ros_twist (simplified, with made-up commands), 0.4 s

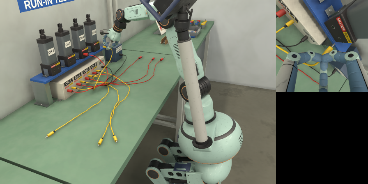R 591 -182 161, 55 -5 -83, 33 -90 28, 0, tips 0 -7 133, 7 3 129, -5 8 134. Base. Camera -189 1077 631, 36 -80 -48, -92 -40 -3

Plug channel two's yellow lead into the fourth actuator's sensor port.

twist: {linear: {x: 0.039, y: 0.003, z: 0.005}, angular: {x: -0.01, y: 0.21, z: -0.16}}
gripper: {position: 0.000}
thumb: {thumb_x: 0.000, thumb_y: 0.000, thumb_z: 0.000}
index: {index_x: 0.000, index_y: 0.000, index_z: 0.000}
middle: {middle_x: 0.000, middle_y: 0.000, middle_z: 0.000}
cmd_vel: {linear: {x: 0.000, y: 0.000}, angular: {z: 0.000}}
